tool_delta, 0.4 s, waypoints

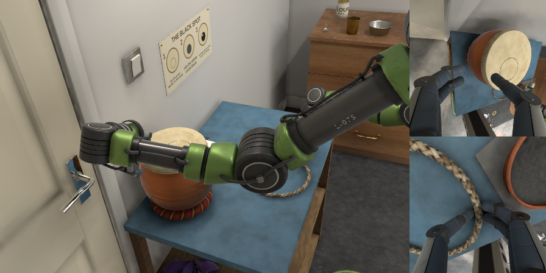R 270 927 1116, -4 100 -3, 82 5 57, 14, tips 0 -16 146, 12 15 146, -12 16 146. L -223 645 811, 4 90 43, 45 -40 80, 45, tips 0 32 145, 12 -30 146, -12 -31 146. Base. Camera 1684, -5 58 81, 100 8 0

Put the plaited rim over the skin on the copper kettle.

R500499501500500500486t500513496i500491498m500491498 L501500500499501499499t500500500i500500500m500501500 B500499500
